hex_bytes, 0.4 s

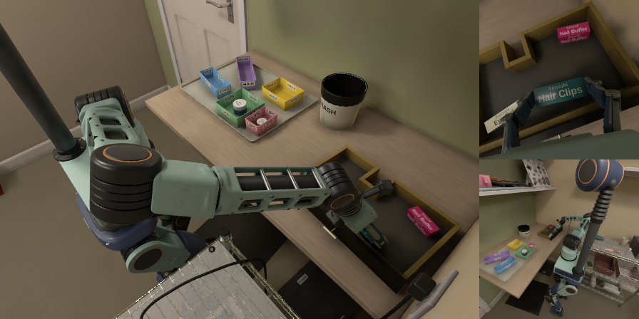R 267 684 398, 45 86 23, 45 0 -89, 110. Base. Camera 712, -5 73 68, 100 7 0

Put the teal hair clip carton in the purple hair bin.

8C48026AE800800800390800800800
